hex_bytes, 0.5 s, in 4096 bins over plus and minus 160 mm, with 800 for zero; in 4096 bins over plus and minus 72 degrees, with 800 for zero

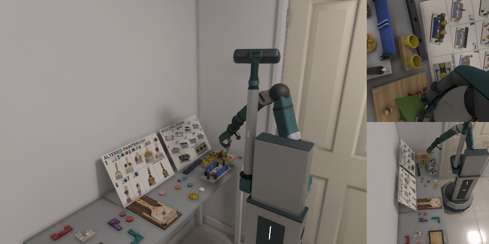R 278 735 1583, 31 87 38, -94 21 28, 0, tips 15 39 124, 24 55 125, 7 54 125. Base. Camera 870, -1 33 94, 100 3 0

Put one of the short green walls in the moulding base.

AA58D65F87F4697426FE7800800800800800800800800800800800800
